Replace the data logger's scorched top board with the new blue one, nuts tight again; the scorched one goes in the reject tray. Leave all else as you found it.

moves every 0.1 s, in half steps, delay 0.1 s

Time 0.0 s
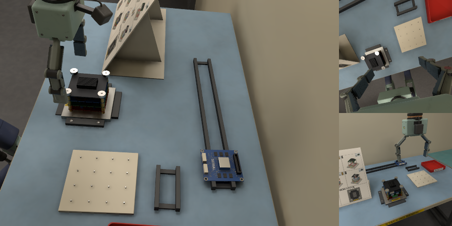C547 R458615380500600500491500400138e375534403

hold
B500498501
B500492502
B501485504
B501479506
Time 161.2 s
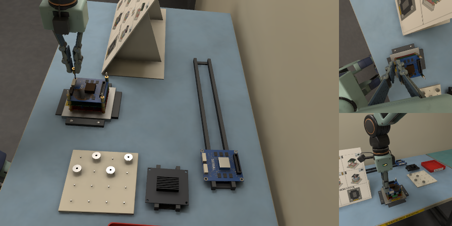C547 R449641422500600500600500497008e380535381

R510470455
R515484431
R519494413
R519500406
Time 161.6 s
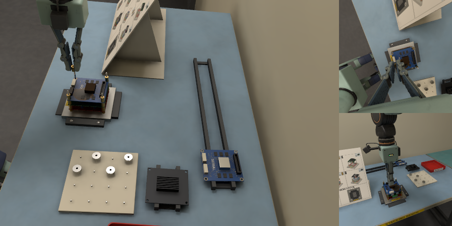C547 R451634413500600501600500497008e375534380

R521502405
R519502403
R519502403
R519502406
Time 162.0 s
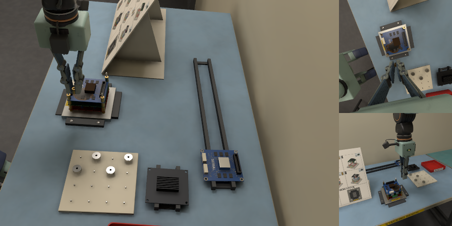C547 R455635392500600501600500497008e374534378

R521506408
R519526416
R514548430
R508566453
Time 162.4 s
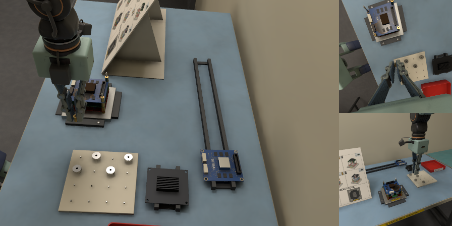C547 R459637372500600501600500497008e378534374

R504570478
R502554494
R500532500
R499514502
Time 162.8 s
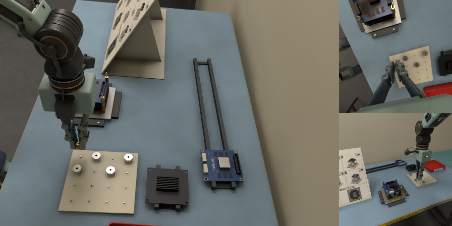C547 R461651365500600500600500497008e385536371

R500506500
hold
hold
hold
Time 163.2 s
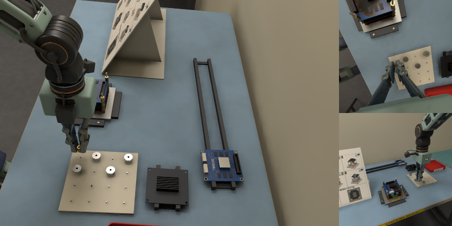C547 R461653365500600500600500497007e386537371

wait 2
R500516500
R500528497
R500528497
R498518499
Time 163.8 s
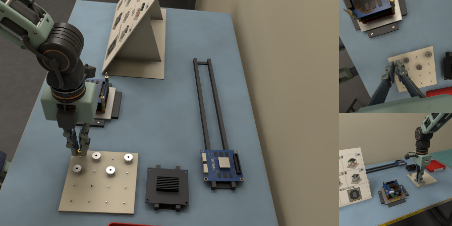C547 R461657365500600500600500497007e388537370

R499514502
R500510500
hold
hold
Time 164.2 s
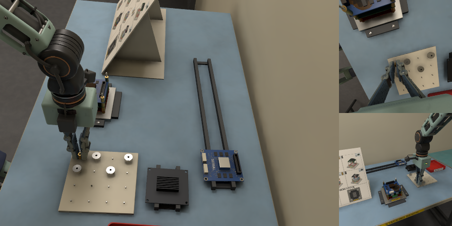C547 R460660365500600500600500497007e390538369

R500502500500500500510
hold
hold
hold
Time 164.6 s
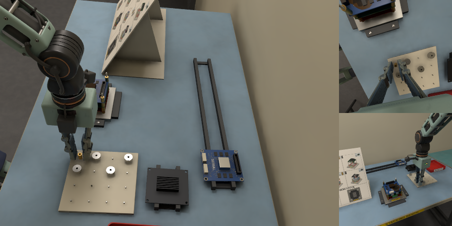C547 R460660365500600500600500497018e390538369

R502496501
R502488501
R500474500
R500452500
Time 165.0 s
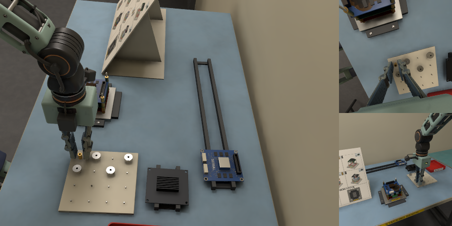C547 R460658365500600500600500497018e389538369

R500434503
R504424518
R506424538
R511444564
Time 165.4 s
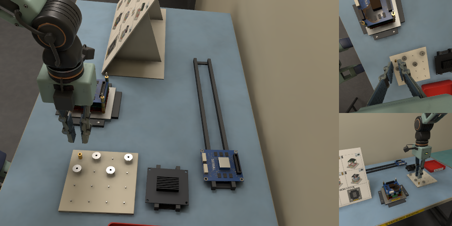C547 R461643368501600500600499497018e382535372

R515468582
R516488591
R515498595
R515502595
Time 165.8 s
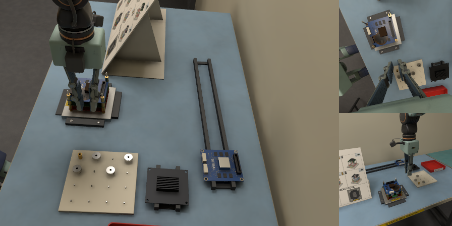C547 R464637386500600500600500497018e382535375

R515502595
R516500596
R516500593
R515500588
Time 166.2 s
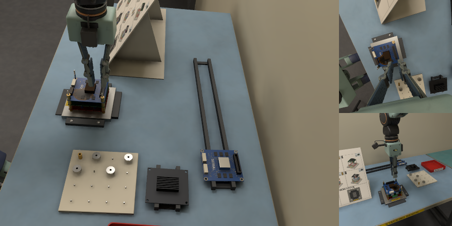C547 R468637407500600500600500497018e389537378

R514502577e537514511
R508508552
R504512524
R501508508
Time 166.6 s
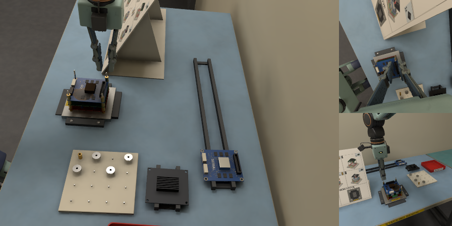C547 R470638421500600500600500497018e397540381

R500506503
hold
R500500500
hold
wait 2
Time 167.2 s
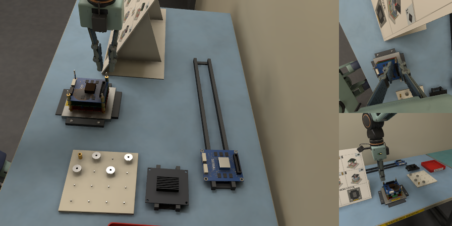C547 R470639422500600500600500497018e397540382

R502512501
R502524501
R500532500
R500530500
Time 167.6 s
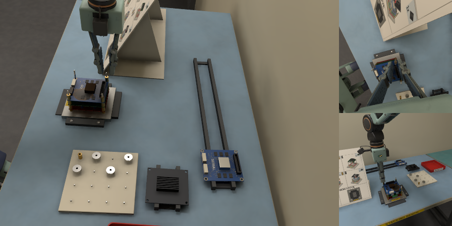C547 R470642422500600500600500497018e399541382

R500526500
R500520500
R499510502
hold
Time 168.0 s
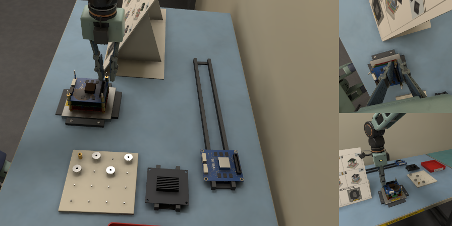C547 R470647422500600500600500497018e401542382

R500500500
R500500500500500500482
hold
hold
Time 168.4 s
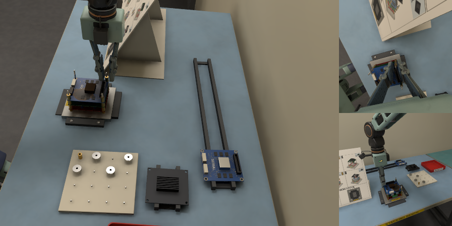C547 R470648422500600500600500497011e401542382

hold
hold
hold
hold
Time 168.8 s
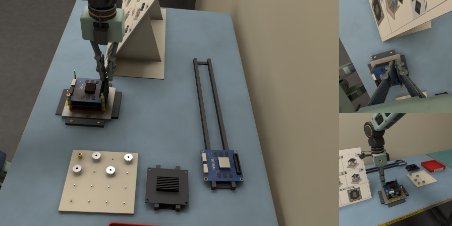C547 R470648422500600500600500497008e401542382

hold
R500482500
R500466500
R500456500
R501456496
